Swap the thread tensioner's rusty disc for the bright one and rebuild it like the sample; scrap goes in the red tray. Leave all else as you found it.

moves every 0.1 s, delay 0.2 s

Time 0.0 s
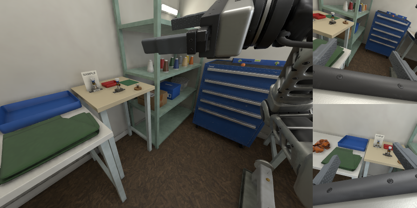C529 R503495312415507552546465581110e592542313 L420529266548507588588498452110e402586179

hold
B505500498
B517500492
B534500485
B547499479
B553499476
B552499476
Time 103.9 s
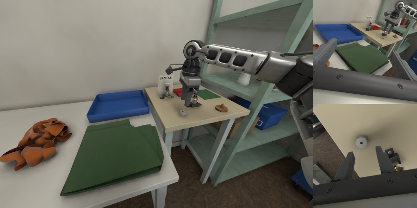C529 R534560358500600503487497599044e590517312 L420529266548507588588498452110e402586179

hold
R500500500
hold
R500501500
R500508500
R500515500
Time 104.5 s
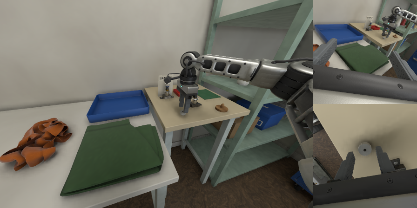C529 R533567358500600500482500598044e589520313 L420529266548507588588498452110e402586179

R500517500
R500513500
R500508500
hold
hold
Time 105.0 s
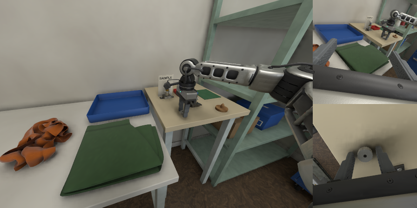C529 R533574357500600500482500598044e590522313 L420529266548507588588498452110e402586179

R500499500500499500460
R500499500500499500460
R500499500500500500460
R500500500
hold
R500500500500500500490
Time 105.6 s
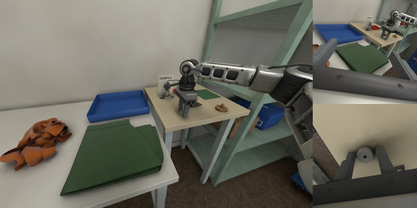C529 R533574357500600500482500598044e590522313 L420529266548507588588498452110e402586179

R500500500500500500490
R500500500500500500490
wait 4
R500487500500496500500
R500472501500490500500
R501457501500480500500
R503450503500471500500
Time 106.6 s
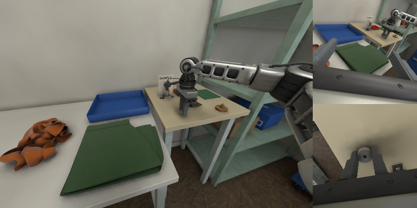C529 R533570357500600500478500597028e590522313 L420529266548507588588498452110e402586179

R510453510500462500500
R517462519500456500500e492486500
R524476527500452500500
R529488531500451500500
R532497533500452499500
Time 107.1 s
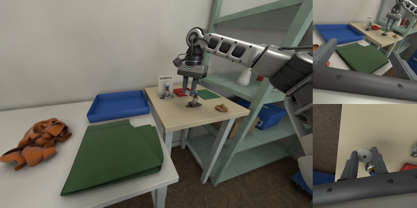C529 R538548363499600500424500565028e586515313 L420529266548507588588498452110e402586179

R531501532501454499500
R523508525501464500500
R515514516501477500500
R507512508501489499500
hold
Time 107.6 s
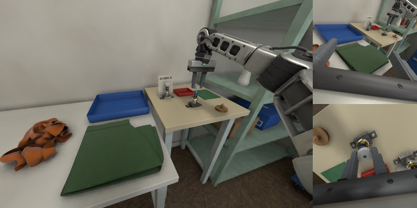C529 R553548378499600499400499494028e581515316 L420529266548507588588498452110e402586179

hold
hold
R500502500500498500500
R500503500500497500500
R500505500
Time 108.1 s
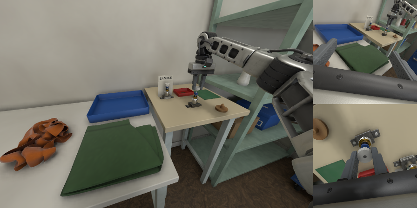C529 R554550380500600500401500488028e581517316 L420529266548507588588498452110e402586179

R500506500
R500506500
R500505500
hold
hold
